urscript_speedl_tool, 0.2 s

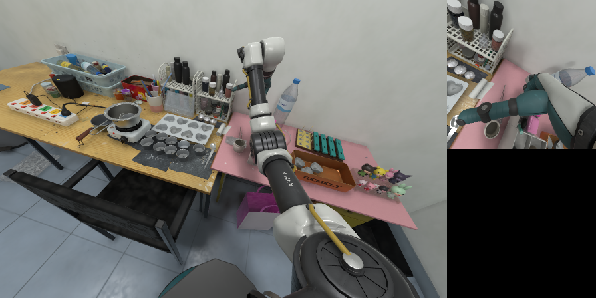R 171 320 628, -12 98 -17, 35 20 91, 96, tips 95 -23 82, 20 42 63, 3 135 117, -12 102 122, -21 37 55. Base. Head -38 36. Camera 543, 10 72 69, 99 -13 0

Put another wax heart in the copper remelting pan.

speedl(in_tool([0.000, 0.000, 0.000, 0.00, 0.00, 0.00]), a=5)
rq_move(1)
set_thumb([0.000, 0.000, 0.000])
set_index([0.000, 0.000, 0.000])
set_middle([-0.002, 0.005, -0.005])
set_ring([0.000, 0.000, 0.000])
set_little([0.000, 0.000, 0.000])
set_base([0.001, 0.001, -0.01])
set_head([0.00, 0.00])
